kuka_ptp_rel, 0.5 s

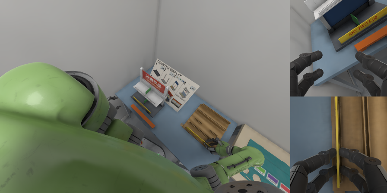R joints 45 -28 65 47 58 -117 10, 353 -355 31, 10 36 -93, 96 -28 -1, 1, tips 18 -10 146, 18 7 147, -18 8 147, -18 -9 147. L joints 93 -32 37 86 110 -138 8, 271 400 127, 82 -25 -52, -52 -70 -49, 57, tips 19 36 146, 18 -36 146, -18 -36 147, -18 36 146. Torso joints 816. Base. Camera 89 32 836, 43 24 -87, 49 -87 0

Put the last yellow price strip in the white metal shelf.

R: PTP_REL {A1 -0.51, A2 -1.41, A3 3.01, A4 0.30, A5 1.54, A6 -2.57, A7 2.31}
R: GRIP(0.0)
R: SET_thumb({thumb_x 0.0, thumb_y 5.9, thumb_z -2.8})
R: SET_index({index_x 0.0, index_y -8.7, index_z -4.1})
R: SET_middle({middle_x 0.0, middle_y -9.1, middle_z -4.4})
R: SET_ring({ring_x 0.0, ring_y 8.8, ring_z -4.7})
L: PTP_REL {A1 0.03, A2 0.03, A3 0.00, A4 -0.05, A5 0.03, A6 -0.04, A7 0.00}
L: GRIP(56.9)
